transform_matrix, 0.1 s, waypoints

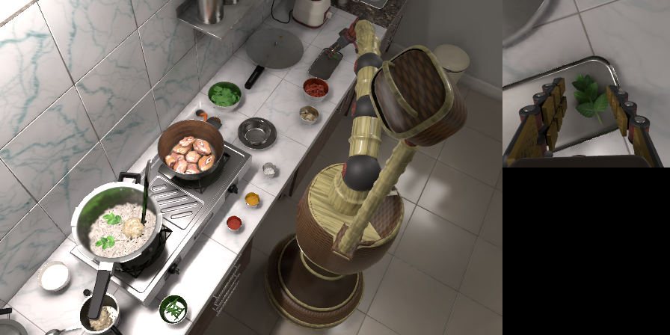R 413 -841 49, 40 -16 -90, -34 -94 1, 54. Base. Camera 63 855 1618, 21 -48 -85, -88 -47 4
matrix: 0.849 -0.345 0.401 0.413 -0.308 -0.939 -0.156 -0.841 0.430 0.009 -0.903 0.049; gripper: 0.054
base: 0.000 0.000 0.000

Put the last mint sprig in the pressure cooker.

matrix: 0.846 -0.347 0.405 0.420 -0.309 -0.938 -0.158 -0.843 0.435 0.009 -0.901 0.035
